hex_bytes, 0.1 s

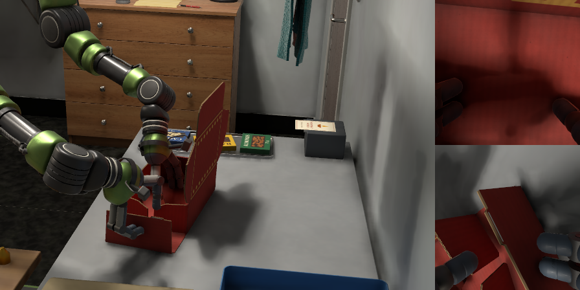R -120 644 1132, 41 87 26, -57 47 -67, 48, tips 0 -33 129, 12 32 130, -12 33 131. L -93 685 1345, 24 97 -4, -26 3 -97, 83, tips 0 51 146, 12 -49 147, -12 -49 146. Camera 1486, 1 38 92, 100 -3 0

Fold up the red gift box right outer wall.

7E684283B7B77F57319E2800800800800800800800800800800800800800800800764800800800800800800800800800
